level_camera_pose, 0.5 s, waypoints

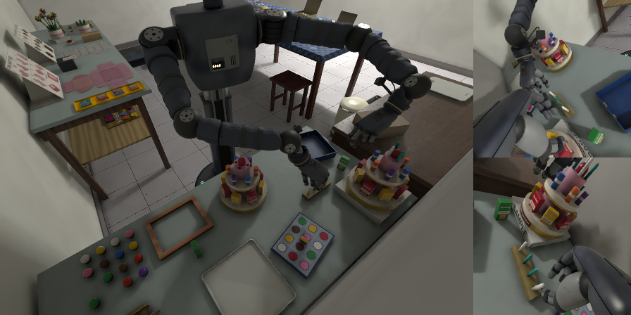R 240 651 472, 0 100 0, 96 0 -29, 9, tips 15 30 125, 15 64 125, 6 44 74, -10 40 66, -22 39 59. L 411 548 575, 0 100 0, 94 0 35, 36, tips 15 -21 125, 24 -72 125, 7 -72 125, -10 -41 66, -21 -39 59. Base. Camera 740, -4 73 69, 100 5 0
R560663368500600500596500471009t500500500i500500500m500500500r500500500l500500500 L603637394500600500594500535036t500500500i500500500m500500500r500500500l500500500 B500500500

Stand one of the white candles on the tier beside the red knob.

R560669368500600500596500471002t500505500i501493500m500500501 L603637394500600500594500535037t500501500i500499500
